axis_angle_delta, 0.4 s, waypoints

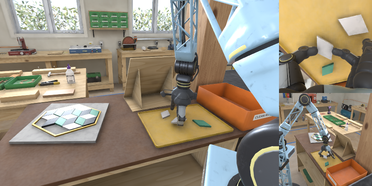R 308 -457 908, 0 0 -100, 30 -95 0, 38, tips 0 -33 158, 30 111 168, 0 28 160, -30 113 167. Base. Camera 197 210 1329, 41 -82 -39, -89 -45 1

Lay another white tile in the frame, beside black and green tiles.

position: 3.6 4.0 2.0; rotation: 0.00 -0.01 1.00 14.7; gripper: 2.3; thumb: 0.0 0.2 -0.1; index: 0.0 0.0 0.0; middle: 0.0 -0.3 -0.1; ring: 0.0 0.4 -0.3
base: 0.0 0.0 0.0
